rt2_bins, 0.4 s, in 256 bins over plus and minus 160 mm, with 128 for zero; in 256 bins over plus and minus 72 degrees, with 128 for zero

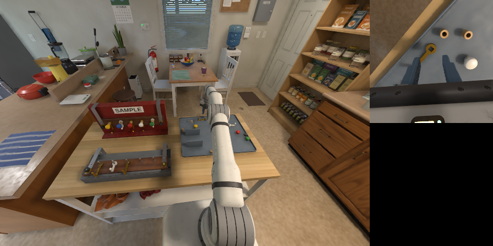R 803 -134 77, 0 0 -100, -66 -75 0, 40. Base. Camera 6 140 731, 73 -9 -68, -12 -99 0

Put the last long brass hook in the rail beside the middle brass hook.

0 128 128 106 128 128 128 163 128 128 128
